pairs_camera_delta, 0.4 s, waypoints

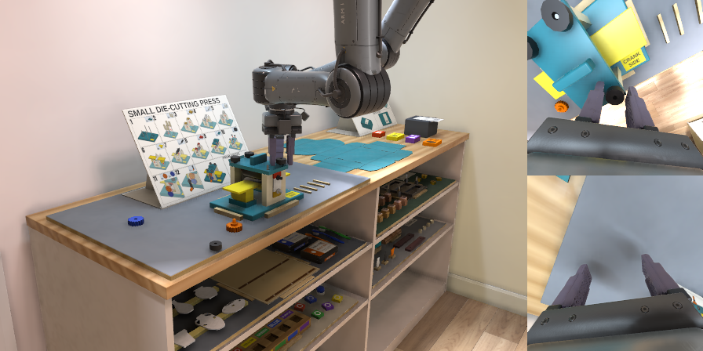R 50 -73 1628, 0 97 25, 3 25 -97, 79. L 46 -41 1246, 0 96 29, 99 -4 14, 35. Base. Camera 1307, 0 -96 -30

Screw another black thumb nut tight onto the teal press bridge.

R: position x=+0 y=+0 z=+0 | L: position x=+0 y=-1 z=+0 rotation rx=+0.5 ry=-49.4 rz=-15.3 | base forward=+0 left=+0 turn_left=+0.0
